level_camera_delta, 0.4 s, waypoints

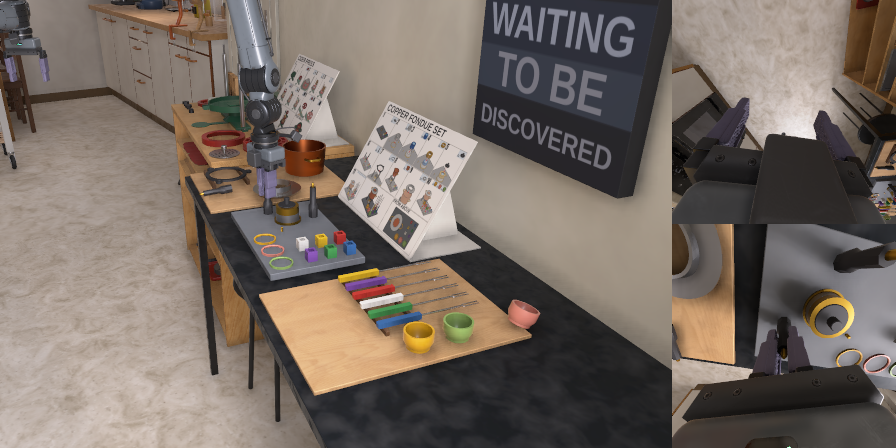R -172 554 1427, 0 100 0, 70 0 -71, 15. L -992 372 1971, 0 100 0, 100 0 3, 94. Base. Camera 633, 0 41 91, 100 -1 0

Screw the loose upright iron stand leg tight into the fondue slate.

R500501500500581500493 L500500500 B500501500
